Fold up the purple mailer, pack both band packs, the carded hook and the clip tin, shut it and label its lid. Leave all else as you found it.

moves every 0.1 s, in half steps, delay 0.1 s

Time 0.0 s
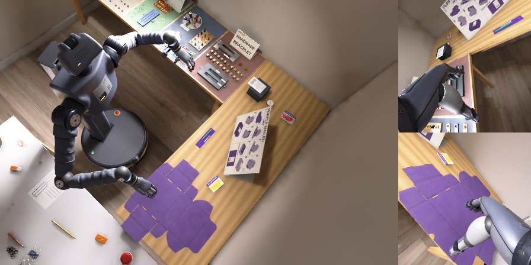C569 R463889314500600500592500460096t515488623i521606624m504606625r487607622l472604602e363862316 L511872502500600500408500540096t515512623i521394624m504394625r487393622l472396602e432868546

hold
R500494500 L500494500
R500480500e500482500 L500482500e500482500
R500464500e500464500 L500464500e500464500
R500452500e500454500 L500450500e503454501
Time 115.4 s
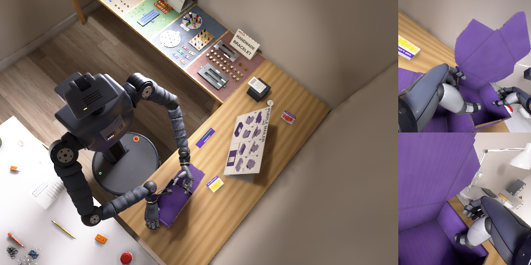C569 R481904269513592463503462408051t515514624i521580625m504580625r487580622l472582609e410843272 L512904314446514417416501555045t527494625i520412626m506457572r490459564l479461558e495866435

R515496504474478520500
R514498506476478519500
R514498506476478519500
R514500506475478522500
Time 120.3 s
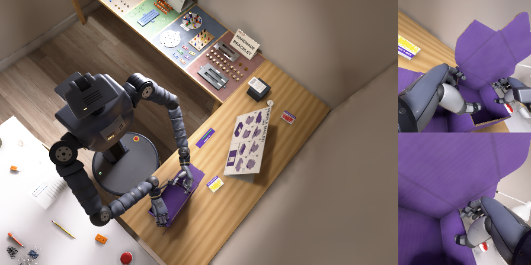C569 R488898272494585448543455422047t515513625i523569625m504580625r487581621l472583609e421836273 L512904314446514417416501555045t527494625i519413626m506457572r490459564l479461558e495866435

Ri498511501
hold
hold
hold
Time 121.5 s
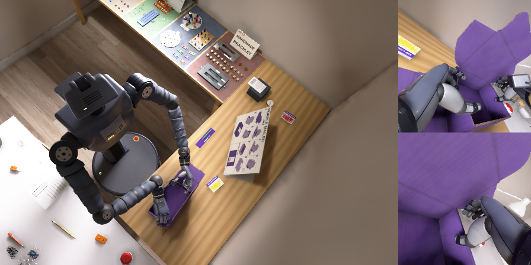C569 R488898272492585448541455420052t515513625i521580626m504580625r487581621l472583609e422837273 L512904314446514417416501555045t527494625i519413626m506457572r490459564l479461558e495866435

R496496497519488493500
R493492495526482489500
R491492496528480488500
R491492496528480488500
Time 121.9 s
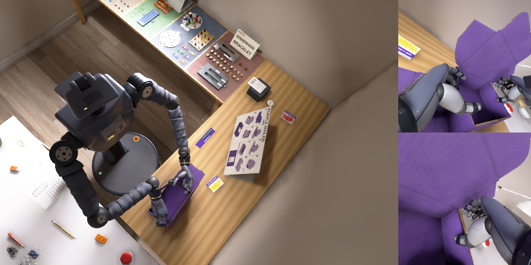C569 R487897273501592460546464419052t515513625i521580626m504580625r487581621l472583609e412833266 L512904314446514417416501555044t527494625i519413626m506457572r490459564l479461558e495866435

R492494497528480488500e439472463
R494494496529480490500
R493496495529480490500
R492498493528480488500 L504524507
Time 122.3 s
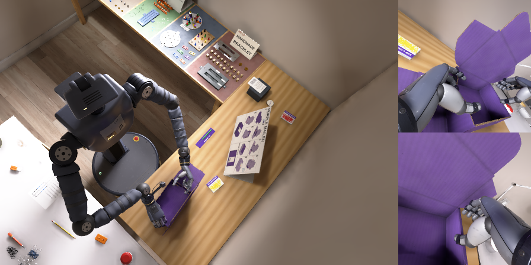C569 R485895273513597480556476421052t515513625i521580626m504580625r487581621l472583609e399828259 L512904314446514417416501555044t527494625i519413626m506457572r490459564l479461558e495866435

R492500493528480488500 L506516508
R492502493528480488500 L507502510
R492502493528480488500 L508486512
R490502494529480490500 L508476512
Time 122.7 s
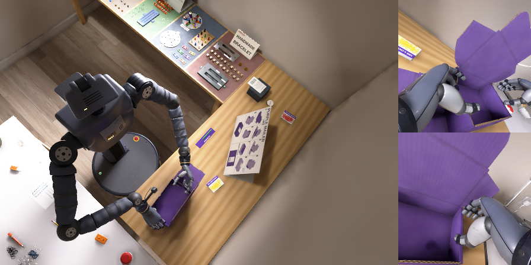C569 R483895273523597503566487426052t515513625i521580626m504580625r487581621l472583609e386823256 L512903315446515417416499554046t521495625i517412626m506457573r490459564l479461558e496865438

R492502493528482488500e460474491 L506470508
R492502493528482488500 L504474504t499502500i500499500m500500502r500500502l500500501
R492506493528480488500 L502488504
R494508492524484490500 L500496500m500500501
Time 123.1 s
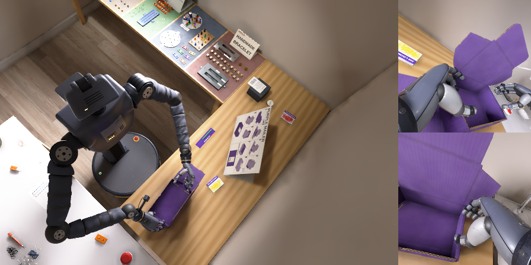C569 R481895272528592526575496434052t515513625i521580626m504580625r487581621l472583609e378818254 L514898317446514417416499554050t515498625i515409625m506457574r491459565l479461559e498863440

R497516495516490496500
R501522497509496500500
R501526502505498502500
R499526503
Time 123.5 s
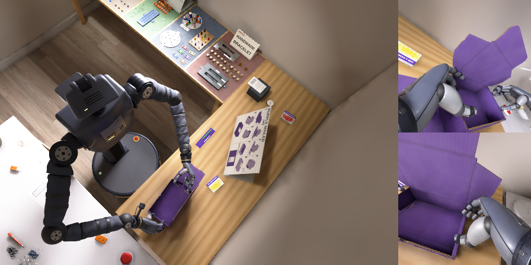C569 R481898271529588538579500439052t515513625i521580626m504579624r487581621l472583609e379818254 L514898317446514417416499554051t515498625i515409625m506457574r491459566l479461559e498863440

hold
Rm499502502
hold
Rt498501500
